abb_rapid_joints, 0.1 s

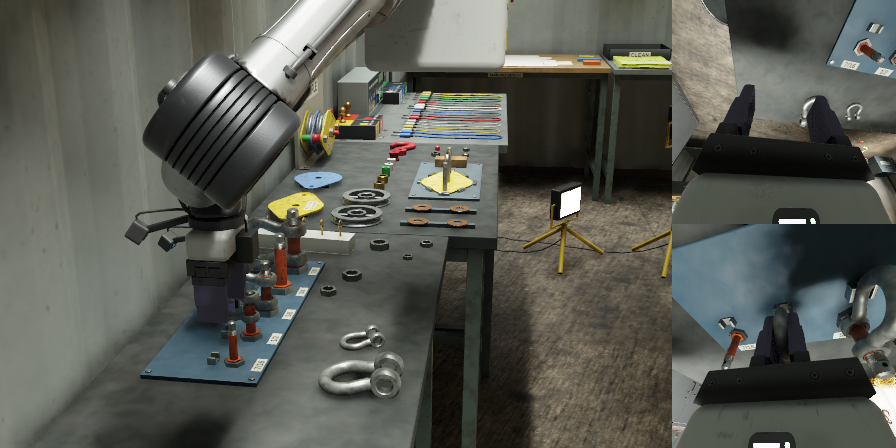R joints 50 12 -104 90 48 -71 92, 336 23 66, 0 1 -100, -2 -100 -1, 13. L joints 33 66 -82 134 42 -75 73, 253 274 180, 0 -1 -100, 0 -100 1, 65. Torso joints 761. Base. Camera -77 1221 597, 18 -94 -31, -98 -18 -2
T_ROB_R: MoveAbsJ [49.5,11.8,-104.4,90.5,47.7,-71.3,92.5], vmax, fine, tool0;
T_ROB_R: g_MoveTo 12.9;
T_ROB_L: MoveAbsJ [33.2,66.0,-82.3,133.9,41.9,-74.7,73.0], vmax, fine, tool0;
T_ROB_L: g_MoveTo 65.3;
Set_torso [760.5];
Set_base [0.0,0.0,0.0];

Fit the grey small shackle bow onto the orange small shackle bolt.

T_ROB_R: MoveAbsJ [49.0,11.0,-105.7,87.9,47.5,-69.4,92.3], vmax, fine, tool0;
T_ROB_R: g_MoveTo 0.0;
T_ROB_L: MoveAbsJ [33.2,66.0,-82.3,133.8,41.9,-74.7,73.0], vmax, fine, tool0;
Set_base [0.0,-0.2,0.0];
